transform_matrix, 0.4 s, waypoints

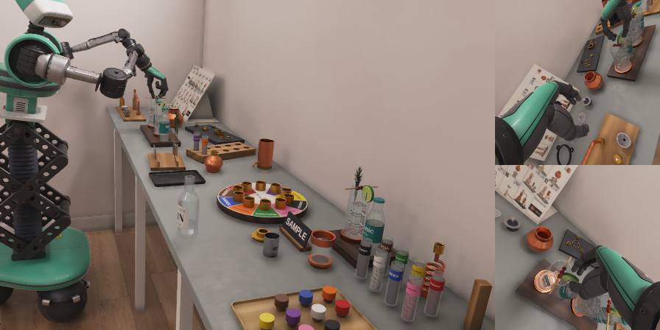R 554 62 189, 0 -1 -100, 100 8 0, 18, tips 15 30 124, 24 63 125, 6 63 126, -9 40 62, -21 41 55. L 520 359 243, 0 -1 -100, -82 57 -1, 52, tips 15 -13 124, 24 -80 125, 6 -80 125, -10 -40 66, -21 -39 59. Base. Camera 178 -2134 568, 35 89 -30, 94 -34 7
right matrix: -0.083 0.997 -0.004 0.554 0.997 0.083 -0.007 0.062 -0.007 -0.005 -1.000 0.189; gripper: 0.018; thumb: 0.015 0.030 0.124; index: 0.024 0.063 0.125; middle: 0.006 0.063 0.126; ring: -0.009 0.040 0.062; little: -0.021 0.041 0.055
left matrix: -0.574 -0.819 0.000 0.520 -0.818 0.574 -0.015 0.359 0.012 -0.009 -1.000 0.243; gripper: 0.052; thumb: 0.015 -0.013 0.124; index: 0.024 -0.080 0.125; middle: 0.006 -0.080 0.125; ring: -0.010 -0.040 0.066; little: -0.021 -0.039 0.059
base: 0.000 0.000 0.000

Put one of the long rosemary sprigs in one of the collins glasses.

right matrix: -0.083 0.997 -0.004 0.554 0.997 0.083 -0.007 0.059 -0.007 -0.005 -1.000 0.210; gripper: 0.023; thumb: 0.015 0.027 0.124; index: 0.024 0.066 0.126; middle: 0.007 0.067 0.125; ring: -0.010 0.040 0.066; little: -0.021 0.041 0.058
left little: -0.021 -0.040 0.059
